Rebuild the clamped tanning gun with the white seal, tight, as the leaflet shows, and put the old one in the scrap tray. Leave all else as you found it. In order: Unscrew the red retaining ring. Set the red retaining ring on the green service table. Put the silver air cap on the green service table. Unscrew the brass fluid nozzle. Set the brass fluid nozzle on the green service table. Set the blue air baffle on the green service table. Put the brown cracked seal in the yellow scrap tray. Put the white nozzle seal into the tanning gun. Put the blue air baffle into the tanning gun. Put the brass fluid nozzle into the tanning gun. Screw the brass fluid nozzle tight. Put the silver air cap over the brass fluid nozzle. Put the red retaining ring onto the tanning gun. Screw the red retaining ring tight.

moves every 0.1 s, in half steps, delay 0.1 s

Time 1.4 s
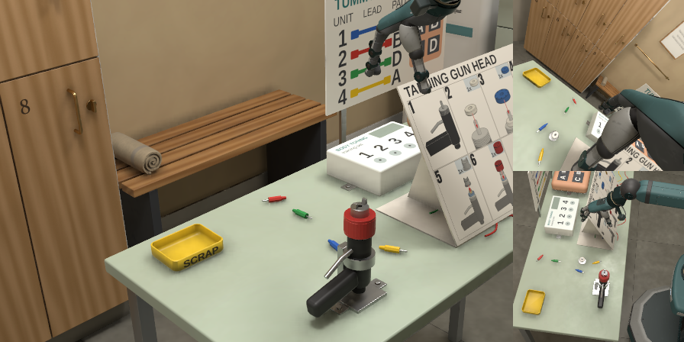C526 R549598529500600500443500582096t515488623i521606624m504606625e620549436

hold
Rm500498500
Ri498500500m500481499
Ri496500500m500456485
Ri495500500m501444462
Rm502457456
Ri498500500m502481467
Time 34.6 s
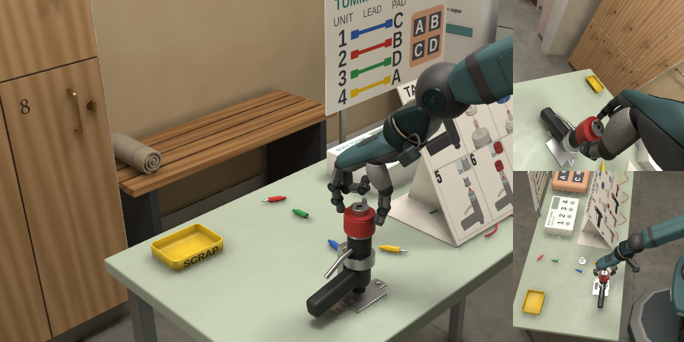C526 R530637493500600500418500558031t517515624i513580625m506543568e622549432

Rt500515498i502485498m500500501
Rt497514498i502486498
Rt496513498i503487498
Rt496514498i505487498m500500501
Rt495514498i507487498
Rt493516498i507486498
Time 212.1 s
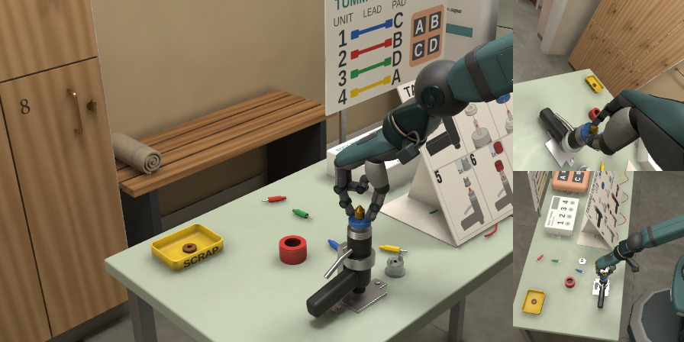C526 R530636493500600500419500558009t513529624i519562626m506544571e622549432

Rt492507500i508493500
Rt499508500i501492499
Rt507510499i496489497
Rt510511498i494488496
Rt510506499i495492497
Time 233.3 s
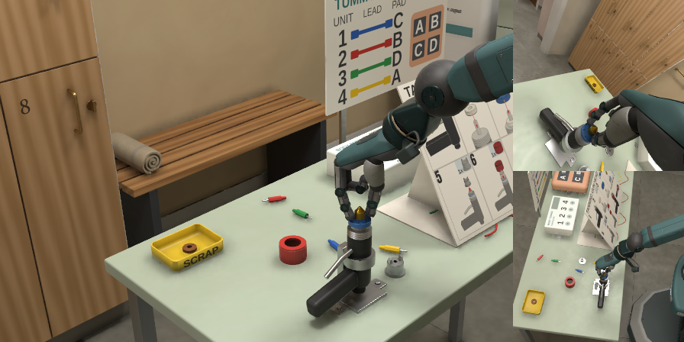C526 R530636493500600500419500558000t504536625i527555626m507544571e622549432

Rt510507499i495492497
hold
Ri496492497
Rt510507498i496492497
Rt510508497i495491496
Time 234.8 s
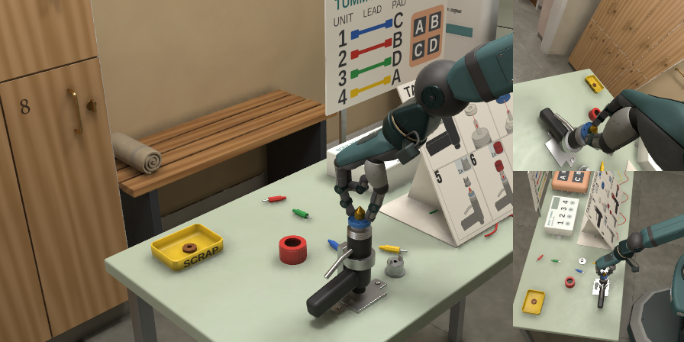C526 R530636493500600500419500558009t515529625i517562626m507544571e622549432

Rt489506500i511494500
Rt495507499i505493499
Rt503510499i498491498
Rt509512498i494488496
Rt510507499i494491497
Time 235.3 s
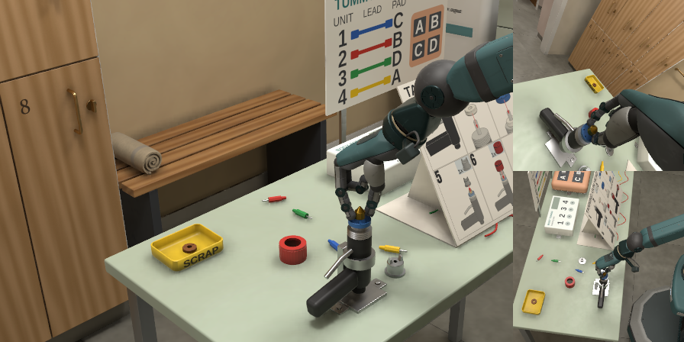C526 R530636493500600500419500558000t505537624i527554625m507544571e622549432

Rt509506499
Rt509506499i496492497
Ri496492497
Rt510508497
Rt510509497i496491496
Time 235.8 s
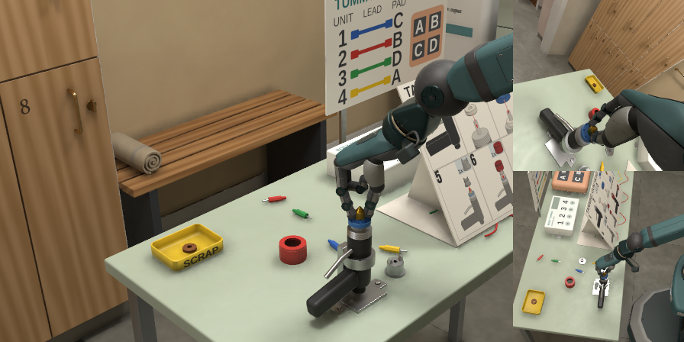C526 R530636493500600500419500558000t508536625i523556626m507544571e622549432

Rt510510497i496490496
Rt510511497
Ri498489496
Rt505500500i498500500
Rt503497500i498503500
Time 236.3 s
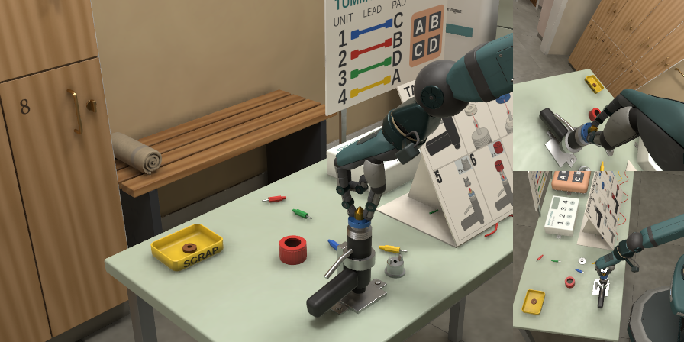C526 R530636493500600500419500558003t514533625i517558626m507544571e622549432

Rt502495499i499504499
Rt499496499i501503499
Rt494498500i506502500
Rt489502500i510498500
Rt488506500i511495500
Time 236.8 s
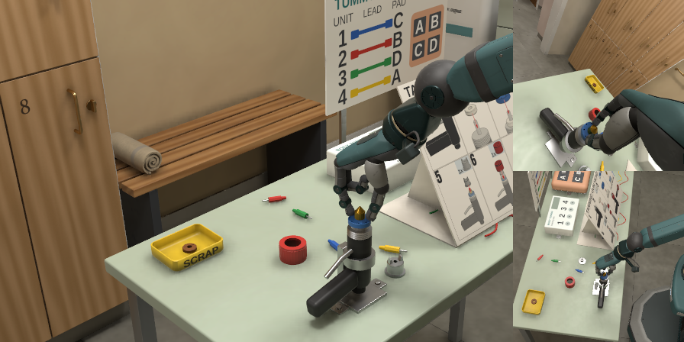C526 R530636493500600500419500558010t513528625i519562626m507544571e622549432

Rt492508500i507493500
Rt500509499i501492499
Rt507511499i496489498
Rt510511498i494488496
Rt510506499i495492497
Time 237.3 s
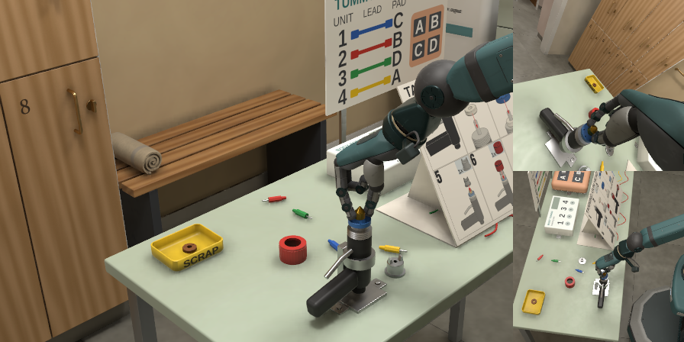C526 R530636493500600500419500558000t506538625i526554626m507544571e622549432

hold
Rt510506499i496492497
Rt510508498i496492496
Rt510508497i495491496
Rt511509497
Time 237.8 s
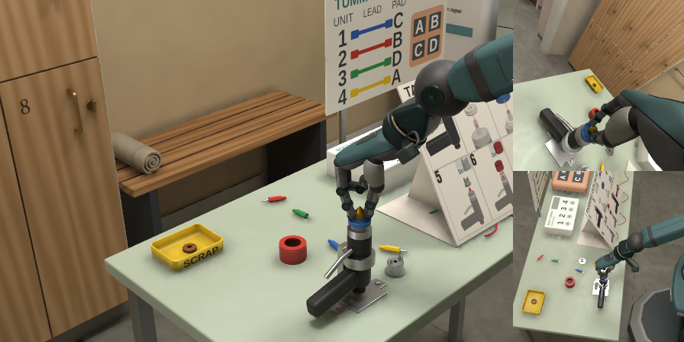C526 R530636493500600500419500558000t508536625i522556626m507544571e622549432

Ri496490496
Rt509511496
Rt508512496
Rt503499500i499501500
Rt502496500i499504500
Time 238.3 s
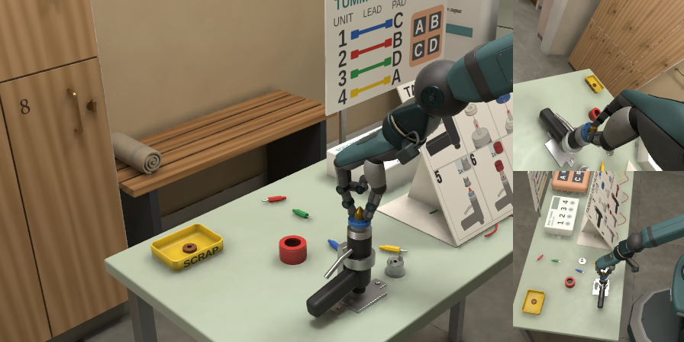C526 R530636493500600500419500558003t515533625i516558626m507544571e622549432

Rt501495500i500504500
Rt496497500i503503500
Rt491500500i509500500
Rt487505500i511496500
Rt489506500i510494500
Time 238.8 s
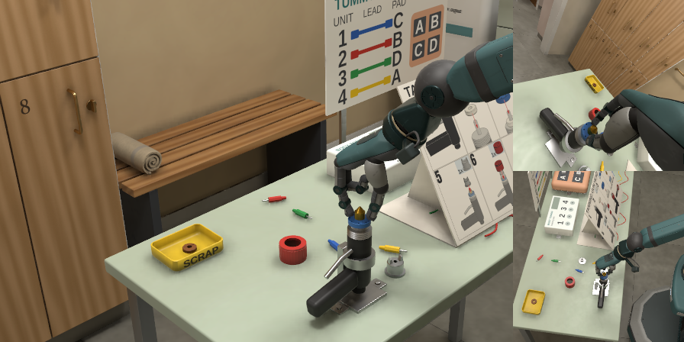C526 R530636493500600500419500558009t513529625i519562626m507544571e622549432

Rt496508499i503493499
Rt504510499i497490498
Rt510512498i494488496
Rt511507499i495491497
Ri496492497
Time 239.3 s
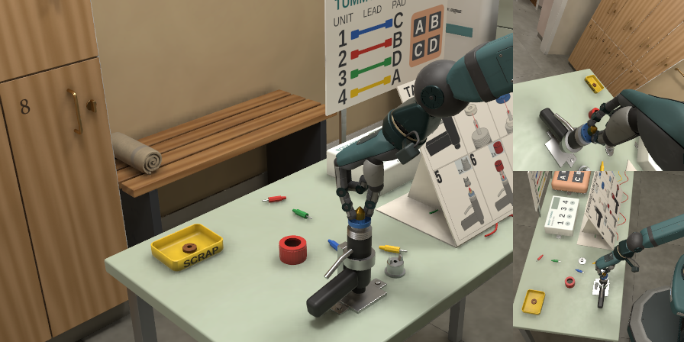C526 R530636493500600500419500558000t505538625i526554626m507544571e622549432

Ri496492497
Rt509507498
Rt510508497i496491496
Rt511509497i496491496
Rt511510497i496490496
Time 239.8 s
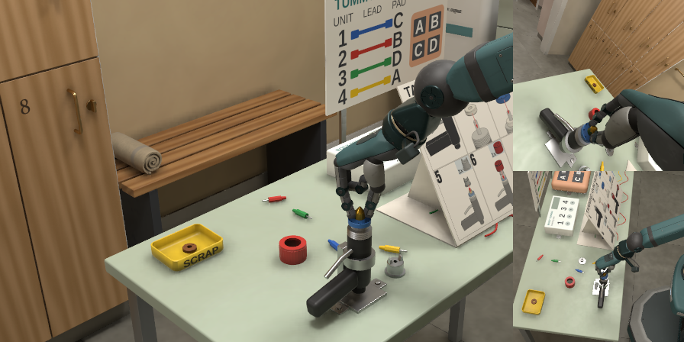C526 R530636493500600500419500558000t508536625i523556626m507544571e622549432

Ri497489496
Rt509512496
Rt504499500i498500500
Rt503497500i498503500
Rt502495499i499505499
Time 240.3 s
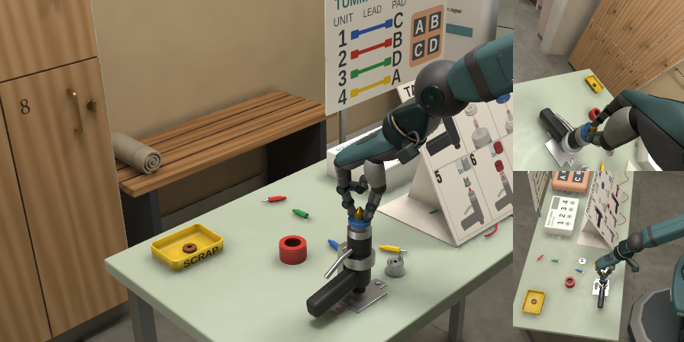C526 R530636493500600500419500558004t515532625i516559627m507544571e622549432

Rt498497499i501503499
Rt493499500i507501500
Rt488503500i510497500
Rt488506500i511494500
Rt493507500i506493500
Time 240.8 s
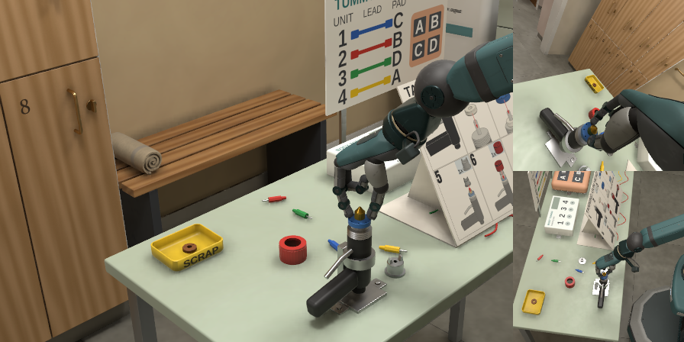C526 R530636493500600500419500558007t508530625i524561626m507544571e622549432

Rt502509500i500492499
Rt508511499i495489497
Rt510511498i494488496
Rt509506499i495492497
Rt510506499
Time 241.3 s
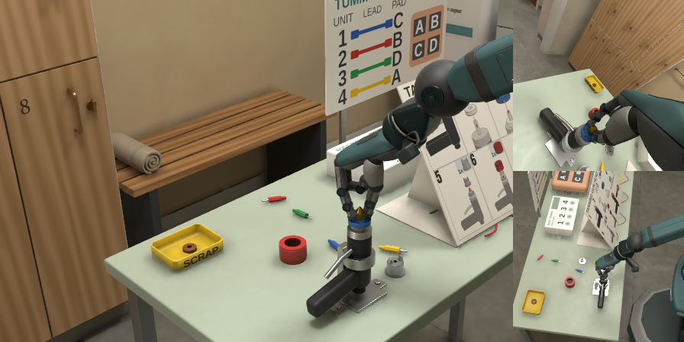C526 R530636493500600500419500558000t506538625i526554626m507544571e622549432

Rt510506498i496492496
Rt510508497i496492496
Rt510509497i495491496
Rt510510497
Rt510511497i496490496
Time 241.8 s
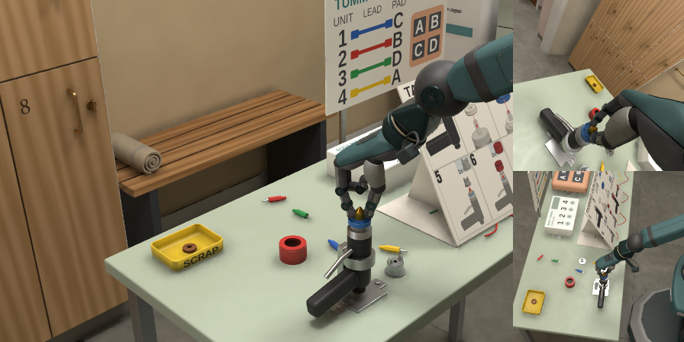C526 R530637493500600500419500558001t509535625i520557626m507544571e622549432

hold
Rt508512496
Rt503498499i499502500
Rt502495499i499504500
Rt500495500i500504500
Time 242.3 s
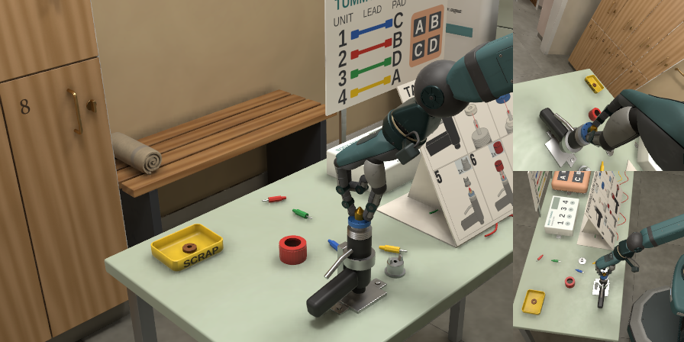C526 R530636493500600500419500558003t515533625i516559626m507544571e622549432

Rt495498500i504502500
Rt490502500i510499500
Rt488505500i512496500
Rt491507500i509494500
Rt498508500i502492499
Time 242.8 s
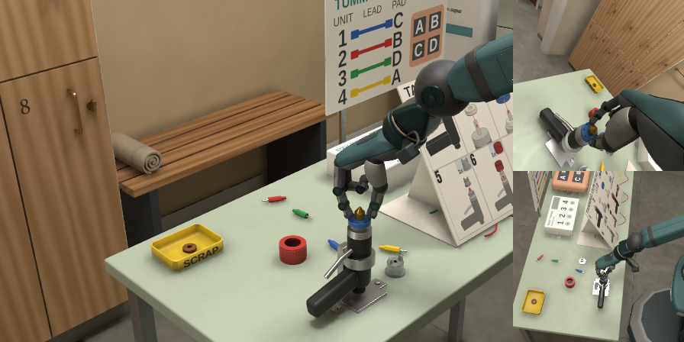C526 R530636493500600500419500558006t507531625i524561626m507544571e622549432

Rt505510499i496489497
Rt510511498i494488496
Rt510507499i495492497
hold
Rt510506499i496492497
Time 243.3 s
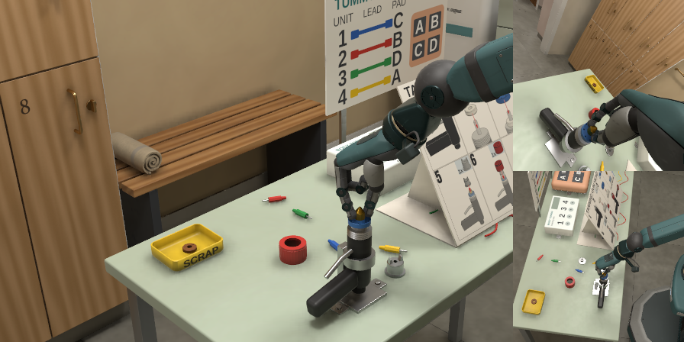C526 R530636493500600500419500558000t506538625i525554626m507544571e622549432

Rt510507498i496492497
Rt510508497i495491496
Rt511509497
Ri496490496
Rt510511496
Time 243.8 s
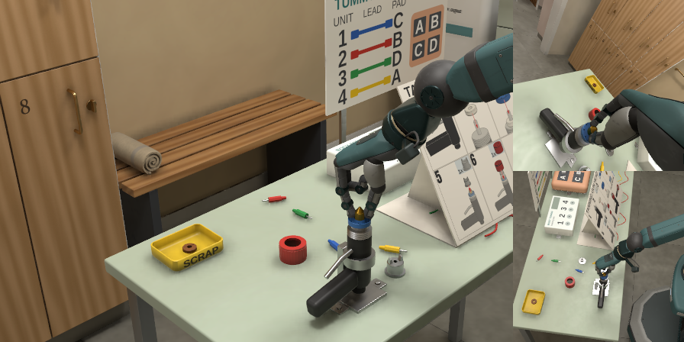C526 R530636493500600500419500558001t510534625i520557626m507544571e622549432

Rt508512496
Rt503499500i498501500
Rt502496500i499504500
Rt501496500i499505500
Rt498497499i503503499
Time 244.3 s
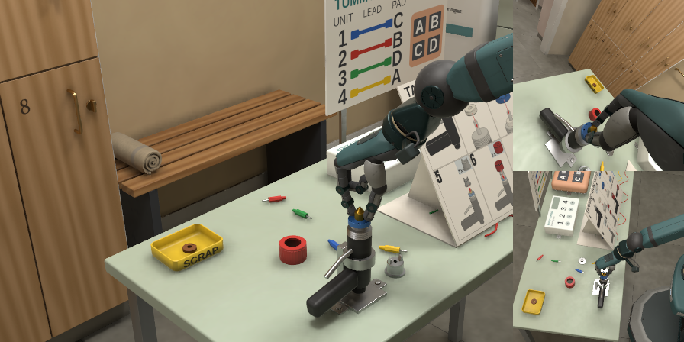C526 R530636493500600500419500558006t516531625i515560626m507544571e622549432

Rt492500500i508500500
Rt488504500i511496500
Rt488506500i510494500
Rt495507499i505493499
Rt503509499i499491498
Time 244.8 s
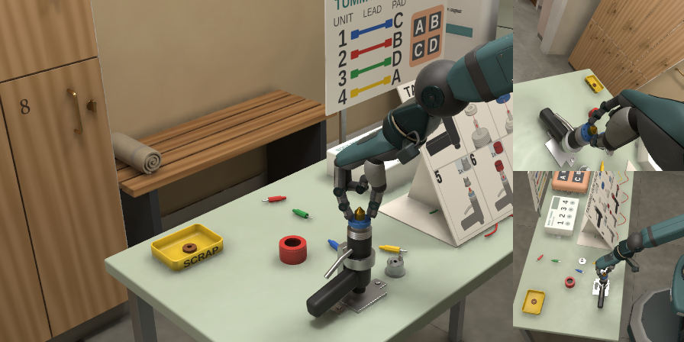C526 R530636493500600500419500558005t505532625i526559626m507544571e622549432

Rt509511499i495489497
Rt510507500i494491498
Rt509506499
Rt509507499
Rt509507498i496492496
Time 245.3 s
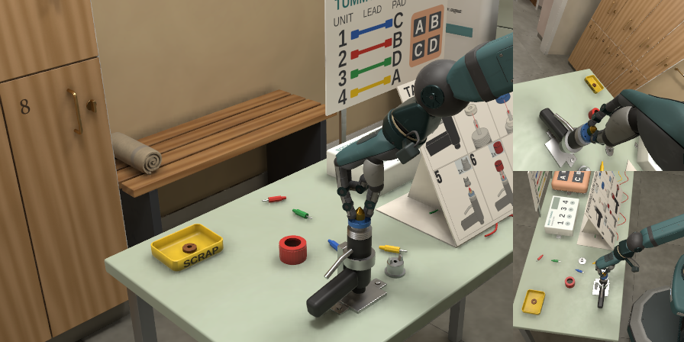C526 R530636493500600500419500558000t507537625i524555626m507544571e622549432

Rt510508498
Rt510509497i495491496
Rt510510497i496490496
Rt510511496i496489496
hold
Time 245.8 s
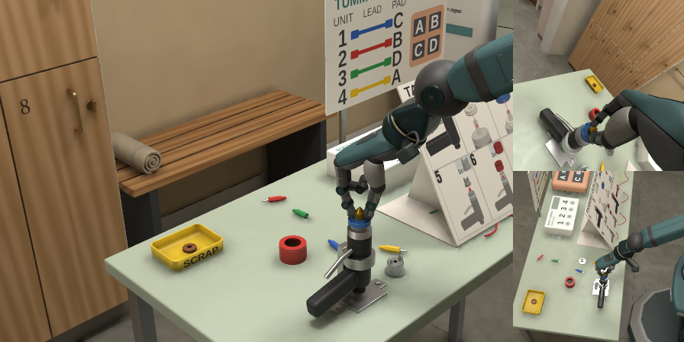C526 R530636493500600500419500558001t510534625i519557626m507544571e622549432

Rt505500500i498500500
Rt503498500i499503500
Rt502495499i499505499
Rt499496499i501503499
Rt494498500i506501500
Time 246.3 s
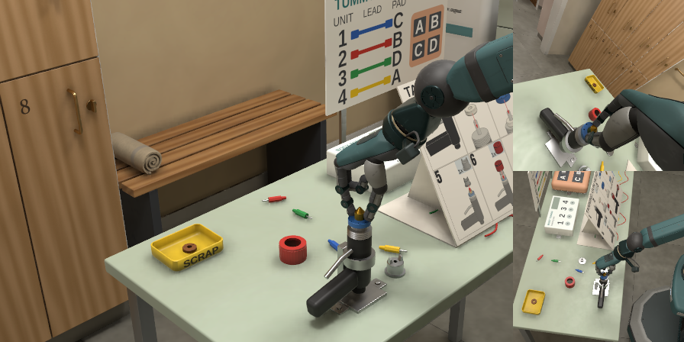C526 R530636493500600500419500558007t516530625i515561626m507544571e622549432

Rt489502500i510498500
Rt488506500i512495500
Rt492507500i507494500
Rt500509500i501492499
Rt507511499i495489497
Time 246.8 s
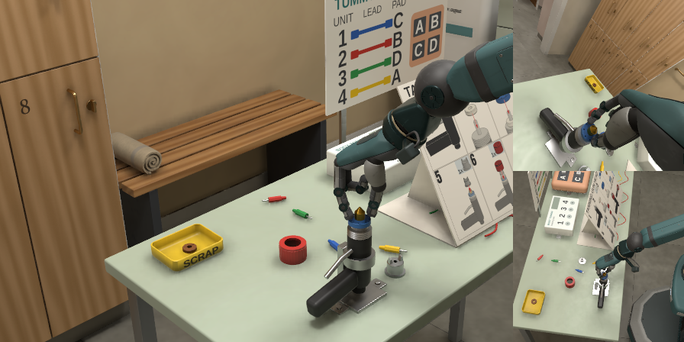C526 R530636493500600500419500558003t503533625i528558626m507544571e622549432

Rt510512498i494488496
Rt510506499i495492498
hold
Ri496492497
Rt510508498i496491496
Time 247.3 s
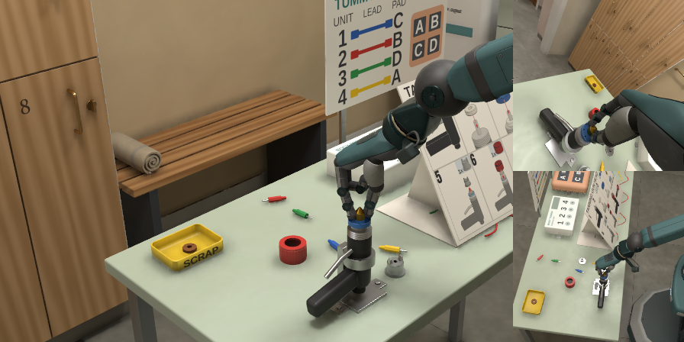C526 R530636493500600500419500558000t507537625i524555627m507544571e622549432

Rt510509497i496491496
Rt511509497i496491496
Rt511510496
Ri498489496
Rt508512496
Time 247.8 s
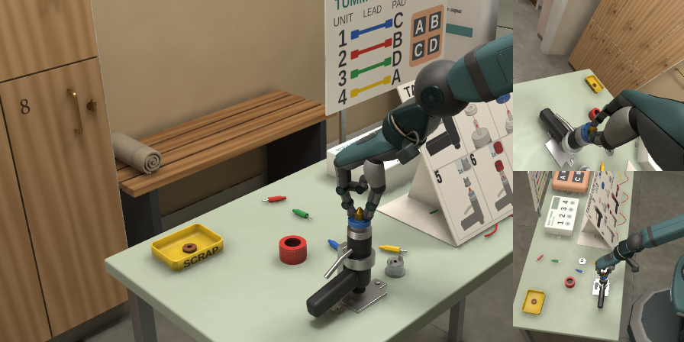C526 R530636493500600500419500558002t513534625i518558626m507544571e622549432

Rt503499500i498501500
Rt502496500i498504500
Rt500495500i499504500
Rt496497499i503503499
Rt490500500i508500500
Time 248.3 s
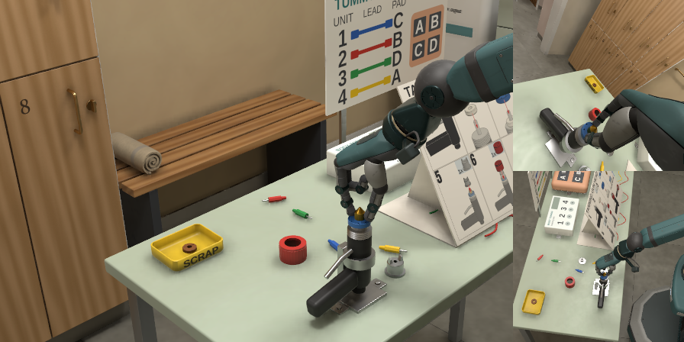C526 R530636493500600500419500558007t516530625i516561626m507544571e622549432

Rt487505500i511496500
Rt489506500i510494500
Rt497508500i504493499
Rt505510499i498490498
Rt510512498i494488496
